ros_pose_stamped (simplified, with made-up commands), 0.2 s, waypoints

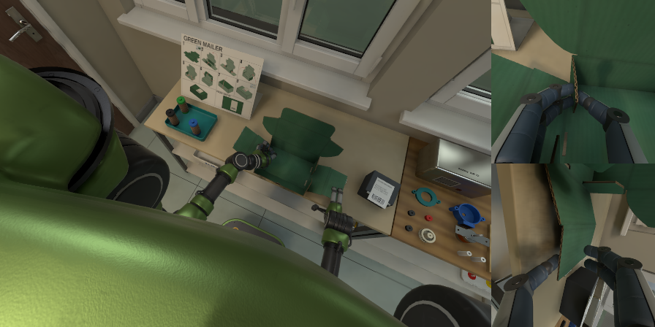R 444 -229 44, 87 2 -50, 48 23 85, 32, tips 0 -25 146, 12 24 146, -12 24 146. L 523 118 51, 79 0 -61, 0 -100 0, 0, tips 0 9 145, 12 -6 144, -12 -4 147. Base. Camera 83 25 909, 35 17 -92, 43 -90 0
right_pose: {position: {x: 0.4440, y: -0.2288, z: 0.0441}, orientation: {x: 0.535, y: 0.680, z: 0.318, w: 0.389}}
right_gripper: {position: 0.0321}
right_thumb: {thumb_x: 0.0000, thumb_y: -0.0253, thumb_z: 0.1457}
right_index: {index_x: 0.0115, index_y: 0.0242, index_z: 0.1463}
right_middle: {middle_x: -0.0115, middle_y: 0.0236, middle_z: 0.1463}
left_pose: {position: {x: 0.5227, y: 0.1176, z: 0.0508}, orientation: {x: 0.897, y: -0.001, z: 0.443, w: 0.000}}
left_gripper: {position: 0.0000}
left_thumb: {thumb_x: 0.0000, thumb_y: 0.0094, thumb_z: 0.1448}
left_index: {index_x: 0.0115, index_y: -0.0055, index_z: 0.1441}
left_middle: {middle_x: -0.0115, middle_y: -0.0042, middle_z: 0.1466}
base: {forward: 0.0000, left: 0.0000, turn_left: 0.000}

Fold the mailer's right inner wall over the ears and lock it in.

right_pose: {position: {x: 0.4628, y: -0.1755, z: 0.0941}, orientation: {x: 0.422, y: 0.781, z: 0.215, w: 0.406}}
right_thumb: {thumb_x: 0.0000, thumb_y: -0.0254, thumb_z: 0.1456}
right_index: {index_x: 0.0115, index_y: 0.0243, index_z: 0.1462}
right_middle: {middle_x: -0.0115, middle_y: 0.0237, middle_z: 0.1463}
left_pose: {position: {x: 0.5223, y: 0.1171, z: 0.0477}, orientation: {x: 0.899, y: -0.001, z: 0.438, w: -0.002}}
left_thumb: {thumb_x: 0.0000, thumb_y: -0.0102, thumb_z: 0.1345}
left_index: {index_x: 0.0115, index_y: 0.0127, index_z: 0.1353}
left_middle: {middle_x: -0.0115, middle_y: 0.0130, middle_z: 0.1368}
base: {forward: -0.0001, left: 0.0000, turn_left: 0.000}
